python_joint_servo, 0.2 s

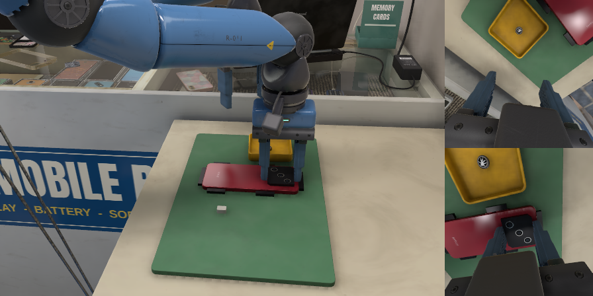R joints -25 30 49 0 -79 -51, 549 3 29, 1 0 -100, 97 -24 1, 44. L joints -7 13 87 0 -100 -63, 515 164 99, 0 0 -100, -94 -34 0, 70. Torso joints 830. Base. Camera 383 -601 438, 10 86 -50, 99 -12 -2
right.servo_j([-0.437, 0.523, 0.856, -0.004, -1.374, -0.891])
right.gripper.move(0.044)
left.servo_j([-0.117, 0.233, 1.520, -0.001, -1.751, -1.106])
left.gripper.move(0.070)
torso.move(0.830)
base.move(0.000, 0.000, 0.000)

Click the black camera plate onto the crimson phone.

right.servo_j([-0.437, 0.538, 0.794, -0.007, -1.333, -0.891])
right.gripper.move(0.033)
left.servo_j([-0.116, 0.240, 1.508, -0.001, -1.748, -1.107])
